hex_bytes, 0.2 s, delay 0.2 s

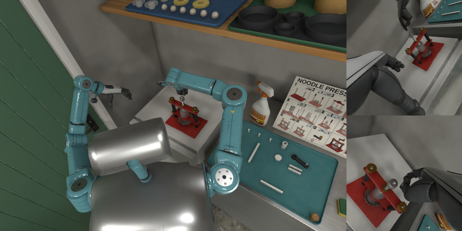R -64 767 765, -7 98 -16, 42 17 89, 0, tips 32 78 94, 29 110 121, 5 40 64. L -397 715 732, 0 100 0, -84 0 -54, 96, tips 15 12 123, 21 -106 124, 4 -106 125. Base. Camera 986, -12 76 64, 99 15 0

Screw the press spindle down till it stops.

82482E7ED7C17C3675FFF800800800800800800800800800800800800800800800000800800800800800800800800800800800800
